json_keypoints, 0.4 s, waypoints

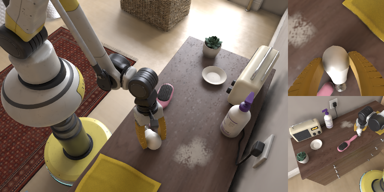R 402 -347 27, 7 -30 -95, -97 -24 0, 55. Camera 296 -672 791, 13 56 -82, 98 -22 0
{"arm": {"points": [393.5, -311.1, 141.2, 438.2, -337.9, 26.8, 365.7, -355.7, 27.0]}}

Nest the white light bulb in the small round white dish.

{"arm": {"points": [393.0, -311.8, 161.7, 436.1, -338.6, 47.3, 367.2, -355.4, 47.3]}}
